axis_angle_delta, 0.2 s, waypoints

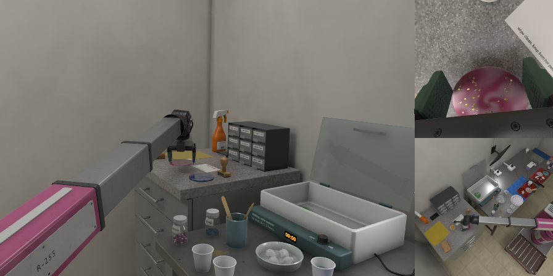R 766 -784 923, 29 -18 -94, -53 -85 0, 89. Camera -512 -153 1247, 85 -50 -17, -51 -86 1

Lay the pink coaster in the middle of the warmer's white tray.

position: -0.1 -0.1 0.6; gripper: 8.1
